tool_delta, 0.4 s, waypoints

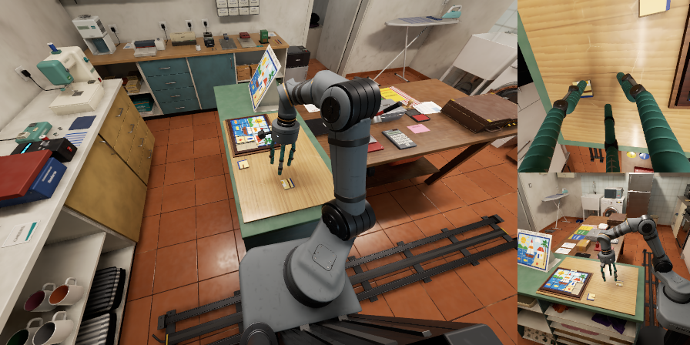R 94 574 483, -2 99 -16, -78 9 61, 70. Base. Head -10 52. Camera 647, 0 79 61, 100 0 0

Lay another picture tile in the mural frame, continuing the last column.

R530432527512502451500 B500500500 E500500
